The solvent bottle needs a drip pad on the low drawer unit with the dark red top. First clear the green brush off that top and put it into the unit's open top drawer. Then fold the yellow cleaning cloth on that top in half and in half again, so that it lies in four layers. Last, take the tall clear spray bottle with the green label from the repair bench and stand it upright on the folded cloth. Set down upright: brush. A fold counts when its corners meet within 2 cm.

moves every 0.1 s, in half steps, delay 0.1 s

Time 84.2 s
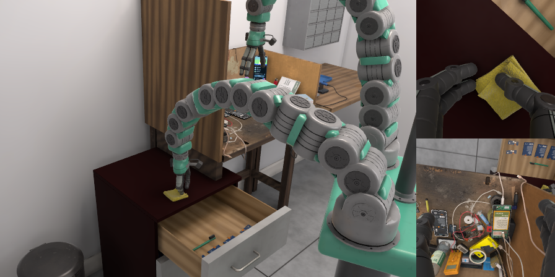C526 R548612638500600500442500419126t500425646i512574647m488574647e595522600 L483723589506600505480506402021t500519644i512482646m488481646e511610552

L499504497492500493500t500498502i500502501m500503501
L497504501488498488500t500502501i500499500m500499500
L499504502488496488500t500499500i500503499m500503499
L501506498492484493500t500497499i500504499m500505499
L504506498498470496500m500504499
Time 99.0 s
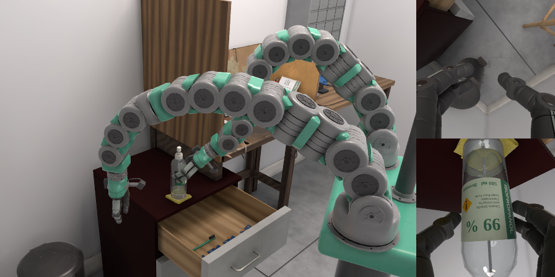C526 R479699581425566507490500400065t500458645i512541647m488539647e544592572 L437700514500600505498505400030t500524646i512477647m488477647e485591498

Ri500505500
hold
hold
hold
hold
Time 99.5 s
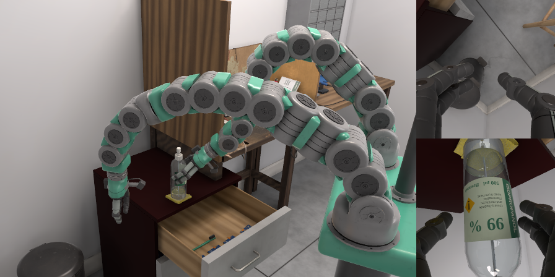C526 R479699581425566507490500400084t500449645i512550647m488550647e544592572 L437700514500600505498505400030t500524646i512477647m488477647e485591498

hold
hold
hold
hold
R503498499
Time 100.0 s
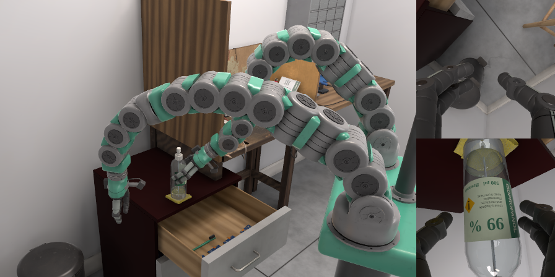C526 R479699581425566507490500400084t500449645i512550647m488550647e544592572 L437700514500600505498505400030t500524646i512477647m488477647e485591498

R507494500
R523480497e519478504
R537466496
R549454496
R558446497
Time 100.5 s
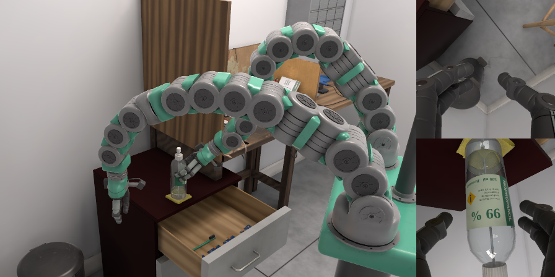C526 R485694580425566507490500400084t500449645i512550647m488550647e550585572 L437700514500600505498505400030t500524646i512477647m488477647e485591498

R561430494
R564422494e570422495
R556430496e564432501
R537450496e550450510
R520476498e525474512
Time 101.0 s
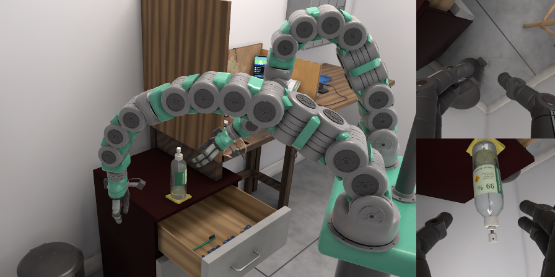C526 R500676579425565508490500400084t500449645i512550647m488550647e566568571 L437700514500600505498505400030t500524646i512477647m488477647e485591498

Re509490508
R499498502
hold
hold
hold
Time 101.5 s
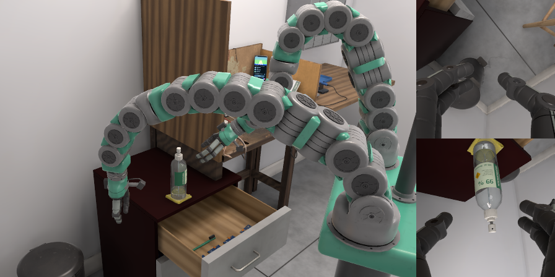C526 R501674579425566507490500400084t500449645i512550647m488550647e567567572 L437700514500600505498505400030t500524646i512477647m488477647e485591498

hold
hold
hold
hold
hold
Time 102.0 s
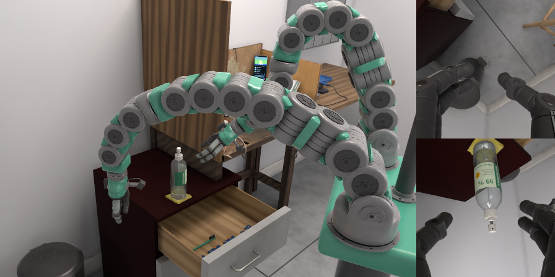C526 R501674579425566507490500400084t500449645i512550647m488550647e567567572 L437700514500600505498505400030t500524646i512477647m488477647e485591498

hold
hold
hold
hold
hold
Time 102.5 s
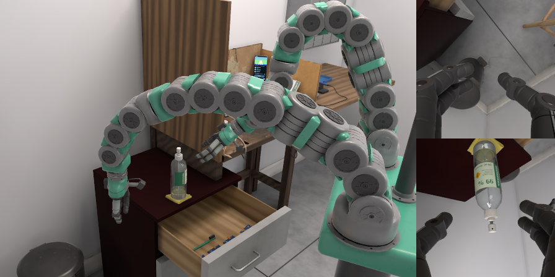C526 R501674579425566507490500400084t500449645i512550647m488550647e567567572 L437700514500600505498505400030t500524646i512477647m488477647e485591498

done
